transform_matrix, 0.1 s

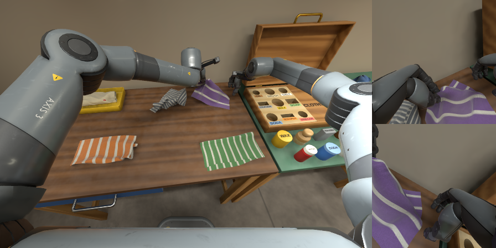R 764 -258 913, 0 10 -100, 100 1 0, 50, tips 16 13 124, 27 80 124, 6 80 125, -16 80 121. L 745 -86 983, 9 -34 -94, -99 -11 -6, 0, tips 16 -35 124, 24 -51 125, 6 -51 125, -13 -48 121. Base. Head 0 52. Camera 125 0 1415, 62 0 -79, 0 -100 0
right matrix: -0.012 1.000 -0.001 0.764 0.995 0.012 0.097 -0.258 0.097 0.000 -0.995 0.913; gripper: 0.050; thumb: 0.016 0.013 0.124; index: 0.027 0.080 0.124; middle: 0.006 0.080 0.125; ring: -0.016 0.080 0.121
left matrix: 0.089 -0.992 0.091 0.745 -0.935 -0.115 -0.336 -0.086 0.344 -0.056 -0.937 0.983; gripper: 0.000; thumb: 0.016 -0.035 0.124; index: 0.024 -0.051 0.125; middle: 0.006 -0.051 0.125; ring: -0.013 -0.048 0.121
base: 0.000 0.000 0.000
head: 0.002 0.907

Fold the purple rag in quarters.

right matrix: -0.031 1.000 -0.004 0.766 0.995 0.031 0.098 -0.242 0.098 -0.001 -0.995 0.906; index: 0.026 0.080 0.125; ring: -0.015 0.081 0.121
left matrix: 0.089 -0.992 0.091 0.745 -0.935 -0.114 -0.337 -0.086 0.344 -0.056 -0.937 0.983; thumb: 0.021 -0.067 0.110; index: 0.022 -0.032 0.116; middle: 0.006 -0.042 0.120
head: 0.004 0.906
